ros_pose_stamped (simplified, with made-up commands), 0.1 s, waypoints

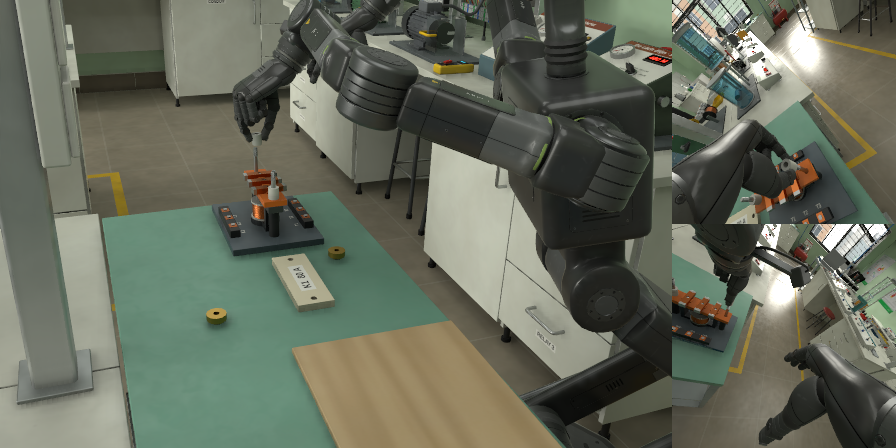R 415 -287 219, 0 0 -100, 100 0 0, 96, tips 15 -12 123, 21 106 124, 4 106 125, -13 107 122, -28 104 102. L 572 -95 158, 0 0 -100, -94 -33 0, 5, tips 15 -32 124, 16 -58 125, 7 -45 63, -11 -43 56, -22 -42 51. Base. Camera 436 1139 556, -1 -91 -42, -100 0 2
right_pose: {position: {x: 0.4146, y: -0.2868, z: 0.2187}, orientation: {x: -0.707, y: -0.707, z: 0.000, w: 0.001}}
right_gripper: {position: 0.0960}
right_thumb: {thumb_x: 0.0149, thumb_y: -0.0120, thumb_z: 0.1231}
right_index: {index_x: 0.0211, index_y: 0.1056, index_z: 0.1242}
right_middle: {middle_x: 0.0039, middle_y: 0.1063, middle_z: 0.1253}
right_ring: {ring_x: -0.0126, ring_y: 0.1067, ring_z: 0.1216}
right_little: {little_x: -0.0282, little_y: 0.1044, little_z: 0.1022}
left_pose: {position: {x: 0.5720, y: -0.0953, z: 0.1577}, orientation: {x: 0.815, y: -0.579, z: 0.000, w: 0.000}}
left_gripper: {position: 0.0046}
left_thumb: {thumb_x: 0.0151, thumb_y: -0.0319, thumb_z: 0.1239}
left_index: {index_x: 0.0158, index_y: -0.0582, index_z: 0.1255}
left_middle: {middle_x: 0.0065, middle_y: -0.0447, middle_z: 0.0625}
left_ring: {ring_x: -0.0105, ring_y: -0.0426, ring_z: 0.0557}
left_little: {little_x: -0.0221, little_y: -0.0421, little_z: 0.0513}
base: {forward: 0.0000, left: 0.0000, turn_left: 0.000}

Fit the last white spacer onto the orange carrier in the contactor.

right_pose: {position: {x: 0.4146, y: -0.2862, z: 0.2188}, orientation: {x: -0.707, y: -0.707, z: 0.000, w: 0.001}}
left_pose: {position: {x: 0.5743, y: -0.0958, z: 0.1498}, orientation: {x: 0.816, y: -0.578, z: 0.005, w: -0.004}}
left_gripper: {position: 0.0000}
left_thumb: {thumb_x: 0.0161, thumb_y: -0.0444, thumb_z: 0.1198}
left_index: {index_x: 0.0179, index_y: -0.0459, index_z: 0.1211}
left_middle: {middle_x: 0.0065, middle_y: -0.0447, middle_z: 0.0624}
left_ring: {ring_x: -0.0098, ring_y: -0.0421, ring_z: 0.0562}
left_little: {little_x: -0.0216, little_y: -0.0416, little_z: 0.0516}
base: {forward: 0.0001, left: -0.0002, turn_left: 0.000}
